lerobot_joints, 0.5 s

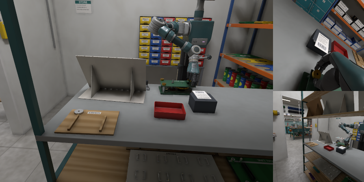R joints 98 46 -126 117 -140 65 -76, 520 -155 83, -1 -1 -100, 97 -23 0, 18, tips 11 31 124, 23 65 125, 6 63 125, -10 43 56, -22 42 51. Torso joints 762. Base. Camera 1528 -599 455, -92 5 -39, 5 100 2
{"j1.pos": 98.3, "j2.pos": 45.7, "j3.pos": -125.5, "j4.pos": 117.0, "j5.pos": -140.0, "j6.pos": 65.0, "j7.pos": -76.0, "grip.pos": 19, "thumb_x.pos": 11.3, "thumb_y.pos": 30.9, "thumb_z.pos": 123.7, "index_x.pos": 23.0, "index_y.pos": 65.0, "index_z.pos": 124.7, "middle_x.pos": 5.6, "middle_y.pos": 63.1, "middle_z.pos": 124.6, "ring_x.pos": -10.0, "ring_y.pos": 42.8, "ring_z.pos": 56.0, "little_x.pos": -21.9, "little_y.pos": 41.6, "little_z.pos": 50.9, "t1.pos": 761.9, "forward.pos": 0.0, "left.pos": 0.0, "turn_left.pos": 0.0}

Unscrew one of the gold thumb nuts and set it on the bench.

{"j1.pos": 99.0, "j2.pos": 54.3, "j3.pos": -126.3, "j4.pos": 114.4, "j5.pos": -136.7, "j6.pos": 38.2, "j7.pos": -114.6, "grip.pos": 6, "thumb_x.pos": 12.0, "thumb_y.pos": 30.7, "thumb_z.pos": 124.1, "index_x.pos": 22.9, "index_y.pos": 64.8, "index_z.pos": 124.7, "middle_x.pos": 6.2, "middle_y.pos": 62.7, "middle_z.pos": 124.4, "ring_x.pos": -9.9, "ring_y.pos": 42.3, "ring_z.pos": 56.1, "little_x.pos": -21.3, "little_y.pos": 40.8, "little_z.pos": 51.6, "t1.pos": 763.8, "forward.pos": 0.1, "left.pos": 0.2, "turn_left.pos": 0.1}
